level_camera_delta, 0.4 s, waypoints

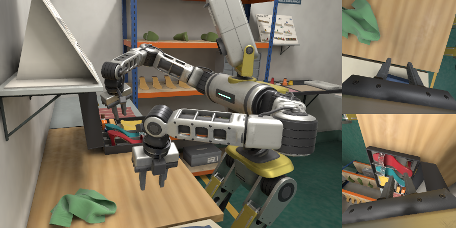R -198 345 1085, 5 91 41, -75 30 -58, 26. L -41 408 669, -9 96 28, 95 0 32, 43. Base. Camera 531, 1 30 95, 100 -2 0

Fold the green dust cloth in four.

R468533404497450514500 L500500500500500500500 B500500500
